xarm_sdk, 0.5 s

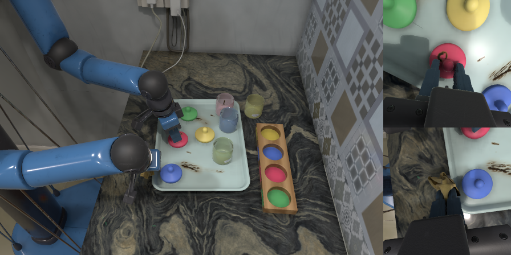R 426 -70 75, -4 47 -88, 100 8 0, 7. L 484 78 36, 19 10 -98, 44 -90 0, 26. Base. Camera 588 -517 752, -6 66 -75, 100 8 -1
right.set_servo_cartesian([425.7, -69.7, 75.1, 179.9, -27.9, 94.9])
right.set_gripper_position(62)
left.set_servo_cartesian([484.2, 77.6, 36.1, -179.8, -12.1, 26.0])
left.set_gripper_position(233)
base.move(0.0, 0.0, 0.0)

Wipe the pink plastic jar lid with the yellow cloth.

right.set_servo_cartesian([425.7, -69.8, 75.0, 179.9, -27.9, 94.9])
right.set_gripper_position(71)
left.set_servo_cartesian([487.2, 73.1, 34.3, -180.1, -12.0, 58.9])
base.move(-0.2, -0.2, 0.0)
